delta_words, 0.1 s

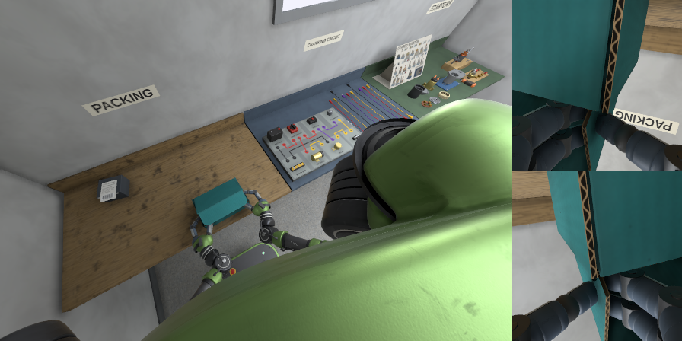R -61 809 329, -76 -1 65, -65 -2 -76, 0, tips 0 -6 142, 12 7 144, -12 7 145. L -258 811 210, -22 -1 98, -98 2 -22, 0, tips 0 6 141, 12 -8 144, -12 -7 145. Base. Camera 919, 0 87 50, 100 0 0

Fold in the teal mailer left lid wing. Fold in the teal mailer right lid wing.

R right 1 down 3 tipaway 1t500521488i500477486m500479488 L down 2 tipaway 1t500481490i500522487m500518490 B500500500
